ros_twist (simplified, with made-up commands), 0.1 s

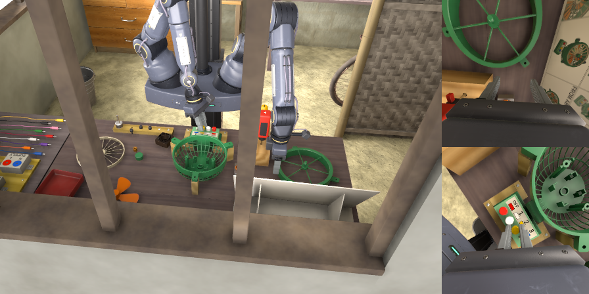R 269 40 79, 12 23 -97, 90 -44 0, 17. L 465 340 92, 0 0 -100, 100 0 0, 65. Base. Camera 1463 226 1085, -73 -7 -68, -10 99 1

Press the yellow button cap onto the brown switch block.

right_twist: {linear: {x: 0.000, y: -0.002, z: -0.024}, angular: {x: 0.00, y: 0.00, z: 0.00}}
right_gripper: {position: 0.008}
left_twist: {linear: {x: 0.000, y: 0.000, z: 0.000}, angular: {x: 0.00, y: 0.00, z: 0.00}}
left_gripper: {position: 0.065}
cmd_vel: {linear: {x: 0.000, y: 0.000}, angular: {z: 0.00}}
